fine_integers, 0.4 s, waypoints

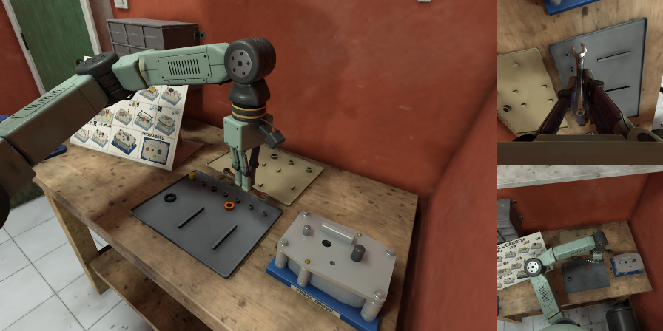R 638 -216 107, 0 -1 -100, -98 19 0, 10. Base. Camera 278 -486 432, 68 50 -54, 61 -79 4
63820,-21588,10750,19950,-24220,96,1043,0,0,0

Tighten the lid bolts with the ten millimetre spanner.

59000,-6554,7403,20292,-23856,13,41,-6,5,1
